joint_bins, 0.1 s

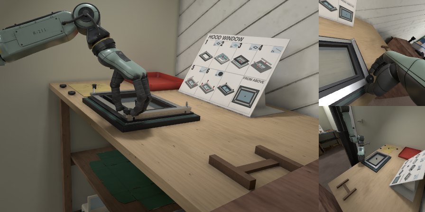R joints 10 -1 112 -22 -81 35, 532 -143 61, 0 1 -100, 67 -75 -1, 40, tips 19 27 149, 27 85 150, 5 86 150, -16 86 145. Torso joints 716. Base. Camera 216 -880 283, 47 84 -26, 88 -48 5

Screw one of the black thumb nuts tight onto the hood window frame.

132 127 129 137 132 112 89 128 128 128 128 128 128 128 128 128 128 128 128 128 128 128 128
